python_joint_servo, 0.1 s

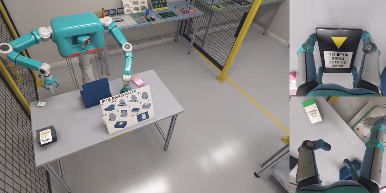R joints 53 81 -76 125 74 -69 -29, 340 -352 1003, 1 -1 -100, 4 100 -1, 46, tips 0 -29 111, 96 0 109, 0 30 111, -95 0 110. L joints 60 28 -78 46 -99 65 -20, 549 252 865, -1 0 -100, 65 -76 -1, 126, tips 0 73 122, 66 0 124, 0 -71 123, -68 0 124. Torso joints 611. Base. Camera 1692 -203 2185, -59 34 -74, 44 89 5
right.servo_j([0.931, 1.409, -1.318, 2.178, 1.296, -1.203, -0.511])
right.gripper.move(0.046)
right.move_thumb(0.000, -0.029, 0.111)
right.move_index(0.096, 0.000, 0.109)
right.move_middle(0.000, 0.030, 0.111)
right.move_ring(-0.095, 0.000, 0.110)
left.servo_j([1.055, 0.496, -1.362, 0.798, -1.730, 1.139, -0.353])
left.gripper.move(0.126)
left.move_thumb(0.000, 0.073, 0.122)
left.move_index(0.066, 0.000, 0.124)
left.move_middle(0.000, -0.071, 0.123)
left.move_ring(-0.068, 0.000, 0.124)
torso.move(0.611)
base.move(0.000, 0.000, 0.000)

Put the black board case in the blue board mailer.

right.move_thumb(0.000, -0.030, 0.111)
right.move_index(0.097, 0.000, 0.108)
right.move_ring(-0.098, 0.000, 0.107)
left.servo_j([1.057, 0.497, -1.361, 0.800, -1.730, 1.141, -0.353])
left.gripper.move(0.114)
left.move_thumb(0.000, 0.060, 0.126)
left.move_index(0.043, 0.000, 0.127)
left.move_middle(0.000, -0.051, 0.128)
left.move_ring(-0.043, 0.000, 0.127)
